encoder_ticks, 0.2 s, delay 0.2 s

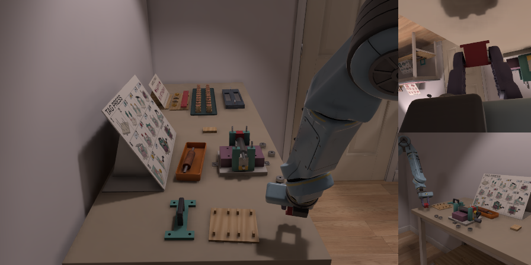R joints -56 49 -41 128 -41 7 -62, 482 75 54, 33 -44 -83, 79 61 -1, 29. Torso joints 582. Base. Camera 127 605 529, 76 -51 -41, -57 -82 -3
1413,2610,1586,3509,1579,2122,1342,29,582,0,0,2048

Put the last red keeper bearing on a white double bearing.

1686,2527,1834,3395,1774,2312,1067,0,581,0,0,2048
